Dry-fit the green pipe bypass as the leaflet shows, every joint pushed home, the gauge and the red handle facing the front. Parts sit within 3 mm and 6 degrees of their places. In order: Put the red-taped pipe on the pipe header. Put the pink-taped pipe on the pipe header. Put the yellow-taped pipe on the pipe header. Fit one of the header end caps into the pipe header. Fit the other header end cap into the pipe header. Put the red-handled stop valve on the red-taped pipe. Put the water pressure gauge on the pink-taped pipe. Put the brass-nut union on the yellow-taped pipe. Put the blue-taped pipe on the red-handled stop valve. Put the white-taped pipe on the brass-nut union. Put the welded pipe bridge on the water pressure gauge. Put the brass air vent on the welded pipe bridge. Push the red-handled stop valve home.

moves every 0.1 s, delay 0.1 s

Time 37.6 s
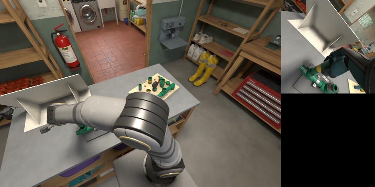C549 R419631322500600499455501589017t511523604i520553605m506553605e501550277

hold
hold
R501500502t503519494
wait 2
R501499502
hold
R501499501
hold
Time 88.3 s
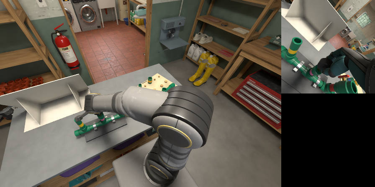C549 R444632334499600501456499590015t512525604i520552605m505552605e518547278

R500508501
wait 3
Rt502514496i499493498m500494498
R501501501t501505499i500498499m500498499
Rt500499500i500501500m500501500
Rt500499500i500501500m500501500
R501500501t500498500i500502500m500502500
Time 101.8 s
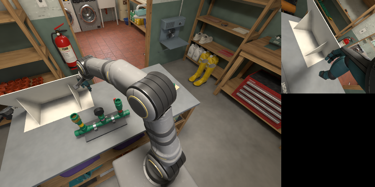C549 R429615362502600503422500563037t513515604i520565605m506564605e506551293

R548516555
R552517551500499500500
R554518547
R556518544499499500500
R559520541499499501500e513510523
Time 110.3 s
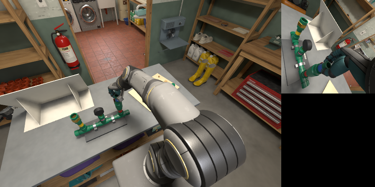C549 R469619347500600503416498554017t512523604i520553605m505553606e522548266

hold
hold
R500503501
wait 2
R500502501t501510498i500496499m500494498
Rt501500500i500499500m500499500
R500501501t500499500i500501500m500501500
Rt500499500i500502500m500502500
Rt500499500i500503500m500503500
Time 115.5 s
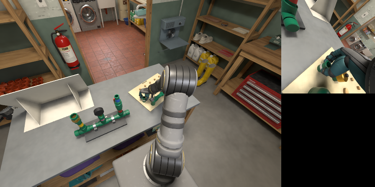C549 R505663380500600500420500560018t513524604i520554605m505556605e526558313

Rm500494498
R500500500t502514496
hold
Ri498491498
Rt502515496m500493498
Ri498491497
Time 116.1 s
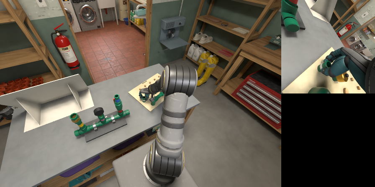C549 R505663379500600500420500560018t512524604i520554606m505556605e526558313

R500494500t502516495
R500484500
R494471502t503517494m499493497
R483460504i499491497
R468457507500501500500
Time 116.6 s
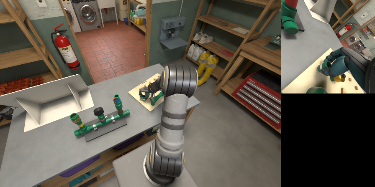C549 R505658379500600500420500560018t512524604i520554605m505555605e526557310

R454459509t502517494i498490497
R445465509500502500500t502518494
R439469508m500492497
R436472504500502500500i498489497
R435473500
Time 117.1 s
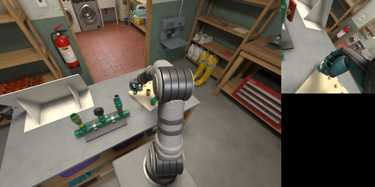C549 R487643383500600500421500562017t513525604i520554605m504555605e519553304

R435474496500502500500
R436474492
R438473488
R439472483500502501500
R441471479
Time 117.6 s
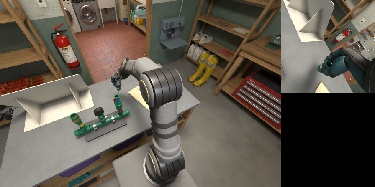C549 R461632381501600500423501563017t513525604i520554606m504555605e511553301

R443470474500502501500
R447469469t501518494i499489496
R451468464500502500500
R455468459
R459469454500502500500
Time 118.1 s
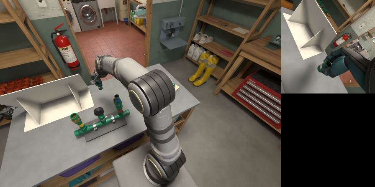C549 R438619370500600500424500565017t513525604i520554605m504555605e506552295

R463471450
R468473446
R474476442500502501500
R480480438
R487489437499502500500
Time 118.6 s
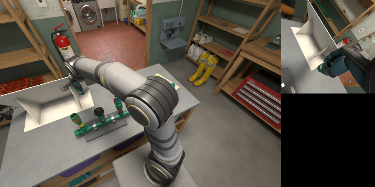C549 R423608349500600500425500567017t513525604i521553605m505555605e506549287

R493499437
R498509446499501500500
R502516461
R503516477
R502512489
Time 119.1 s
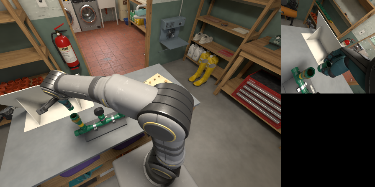C549 R419607325500600500427500568017t513525604i521553605m505555605e512547280

hold
R500502499500500499500
R500500501
hold
hold
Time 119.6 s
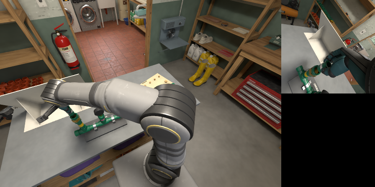C549 R420611322500600500427500568017t513525604i521553605m505555605e513547279

R501500501
hold
R502503501500500501500
R502509501499500503500
R503514502499500504500
R502515501
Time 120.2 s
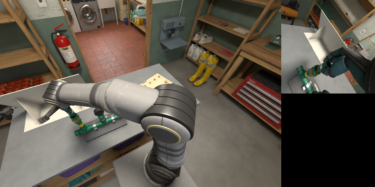C549 R420612322499600500427499568017t513525604i521553605m505555605e513547279

R502514501
R501513501
R501513501
R501513501
R501511501
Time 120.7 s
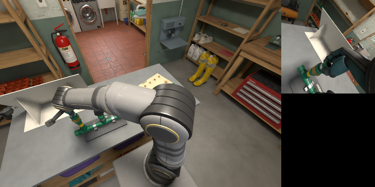C549 R420618322497600499427498568017t513525604i521553605m505555605e513547280

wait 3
R500503501t501513497i498492498m500494498
R500502501t500504499i499497499m500498499
Rt500499500i500501500m500501500
R501501501t500499500i500501500m500502500
Rt500499500i500502500m500502500
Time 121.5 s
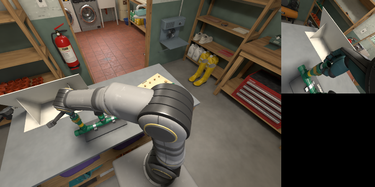C549 R420620322497600499427498568020t512523604i520554605m504556605e512548280

R501497501t500501500i500501500m500501500
R501488501t500497500i500503500m500503500
R501477504t500491500i500510500m500509501
R500468514500501500500t500488500i500513500m500512501
R499464528m501508500
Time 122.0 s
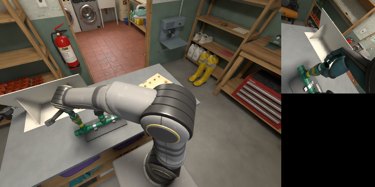C549 R420616322497600499427498568031t512518605i521561605m504562605e513547279

R500470545
R503479558
R509490567500501500500
R515498569
R522504568
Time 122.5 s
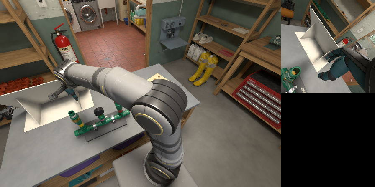C549 R421606342497600499428499569045t512510604i521569605m505568605e509548283

R527508566501501500500
R533511563
R538513559
R544514555500501500500
R549515551
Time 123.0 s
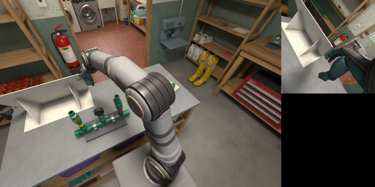C549 R433610368498600499428499570045t512510604i521569605m505568605e505551292

R553515546
R556515541
R559515536501501500500
R562515532
R564515528500501499500
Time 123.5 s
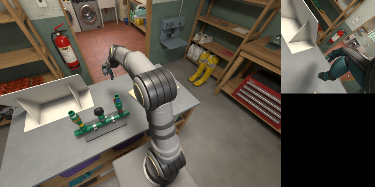C549 R455616386498600500429499571045t512510604i521569605m505568605e508553300

R566514525500501499500
R567514520
R568514516500501499500
R569514512
R569514510
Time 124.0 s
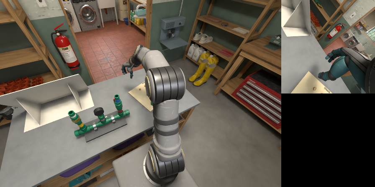C549 R483622395499600500430499571045t512510604i521569605m505568605e515554304

R570514506500501500500
R570514503
R569515500500501499500
R569516497500501499500
R568518495
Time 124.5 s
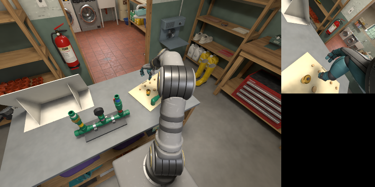C549 R511628397499600500431499572045t512510604i521569605m505568605e523555307

R567520492
R563526490500501500500
R557530490500501499500e516510512
R541531491
R525528495
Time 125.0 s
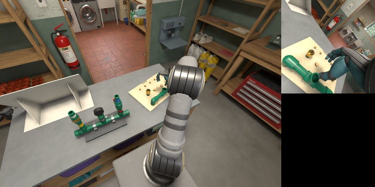C549 R537638394499600500432499573045t512510604i521569605m505568605e531558311

R511520497
hold
R501504500
R500501500
hold
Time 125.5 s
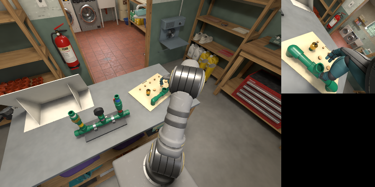C549 R542645393500600500432500573045t512510604i521569605m505568605e533560314

hold
R499507501
R498514501
R498520501
R498522501t500504500i499497500m500498500
R499521501t500506500i499495500m500495500
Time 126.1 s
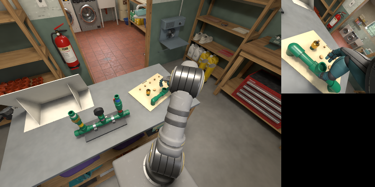C549 R541649393500600500432500573045t512510604i521569605m505568605e533561315

R499518500500501500500
R500512500t500505500i500495500m500495500
Rt500504500i500495500m500495500
Rt500504500i500495500m500495500
Rt500499500i500495500m500495500
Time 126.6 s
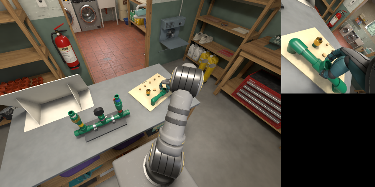C549 R541655393500600500432500574031t512517605i520561605m505561605e535563317

Ri500495500m500501500
Rt501506499i500498499m500498499
Rt501516497i500496499m500495499
Rt502522494i499493498m500491497
R499494500t501516496i499494498m500493498
R499483501i499492498m500492497
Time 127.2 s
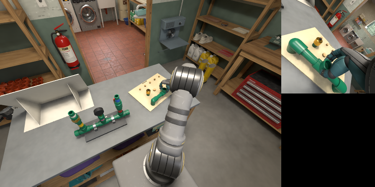C549 R541655393500600500432500574028t513519604i520559605m506560605e535563317

R493469503
R482457506500501500500
R467453510500502500500t501517496i499491498m499491497
R454454513500503500500t501519495i499490498m499490497
R444459513500503500500t502521494m499489497
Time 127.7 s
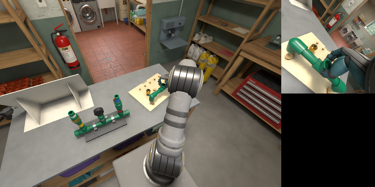C549 R537643394500600500433500574027t513519604i520559605m506560605e531559313

R438464512500504500500i498490498
R436467509m500489496
R434469507500504501500
R434470504
R433471501500504500500
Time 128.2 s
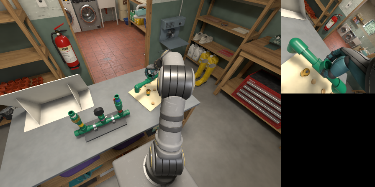C549 R512628399500600500437500577027t513519604i520559605m505559605e522555307

R433471498500503500500
R433471495501504500500
R434471492
R434471488500503501500
R435471484500503501500
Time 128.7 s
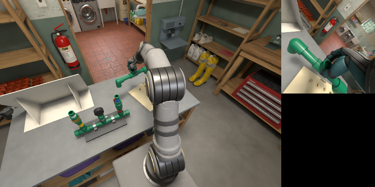C549 R484617398500600500441500580027t513519604i520558605m505559605e514553303

R437471481500504500500
R439471476500504500500
R441469472500504500500
R444469466
R448469461500503500500
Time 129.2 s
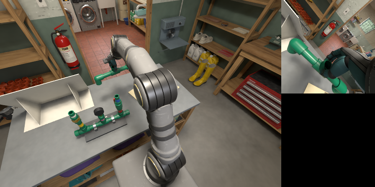C549 R458605389500600500445500583027t513519604i520558605m505559605e508552298

R453470455500504500500
R459471450500504501500
R467473444500504501500
R477476438
R488481434500503500500
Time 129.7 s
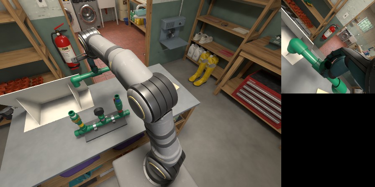C549 R439593371500600500449499586027t513519604i520558605m505559605e507550290

R500487432499503500500
R511497433499504500500
R521508437499504500500t501522494i499490497
R524517450
R521523467500502499500
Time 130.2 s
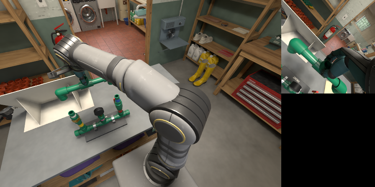C549 R439589343499600500453499588027t513519604i520558605m505559605e519547278

R513521483
R506514493
R503507498
R502502500499500500500
hold
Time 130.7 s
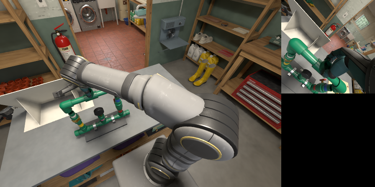C549 R444596334500600501455499589027t512519604i520558605m505559605e527547273

hold
hold
hold
hold
R500499502
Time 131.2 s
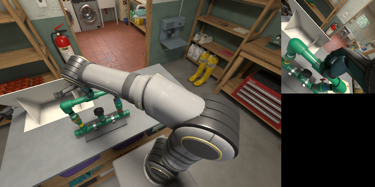C549 R444596334500600500455500589027t512519604i520558605m505559605e527547273

hold
hold
hold
hold
R501506501500501499500
R500511502500502498500
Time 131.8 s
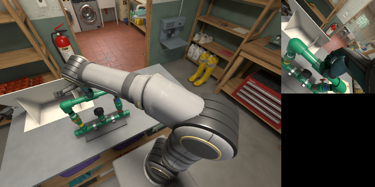C549 R444596334500600500455500589027t512519604i520558605m505559605e527547273

R500514502
R500512501
R501510501
R501508500
R500505501
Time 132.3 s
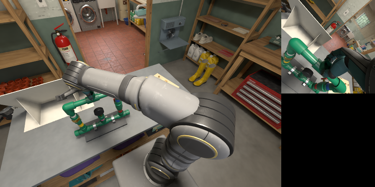C549 R444601334502600500456501590027t512519605i520558605m505559605e526547274

R500503501
hold
hold
hold
hold
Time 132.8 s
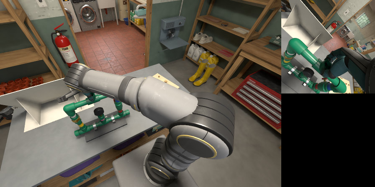C549 R444602335502600500456500590027t512519605i520558605m505559605e526547274

R501503501
R501506501
R500509501
R500509501
hold
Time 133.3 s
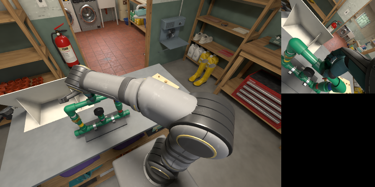C549 R444604335502600500456501590027t512519605i520558605m505559605e526547274

R501503500
hold
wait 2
Rt501511497i499495499m500495498
Rt501500500i500499500m500499500
R500501501t500499500i500501500m500501500
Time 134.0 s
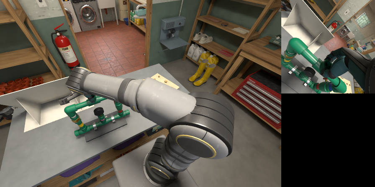C549 R444605334501600500456500590027t512519604i520558605m505559605e525547274

Rt500499500i500502500m500502500
Rt500499500i500503500m500502500
R501497501t500498500i500503500m500503500
R501488501t500492500i500508500m500508500
R500477504t500497500i500503500m500503500
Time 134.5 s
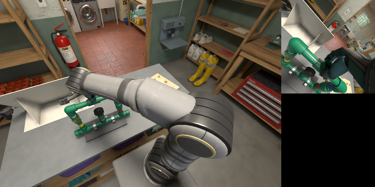C549 R444605334502600500456501590033t512516605i520561605m505562605e525547274

R495468515t500496500i500504500m500504500
R490465529
R488473547499501500500
R489485561
R496500569500501500500
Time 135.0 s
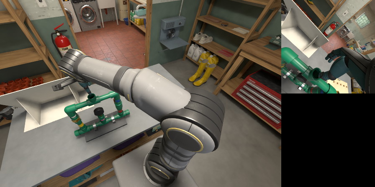C549 R442594342502600500457501590043t512511605i520567605m505567605e521547277

R503511571
R514520568501501501500
R522526564
R532530558
R539533553
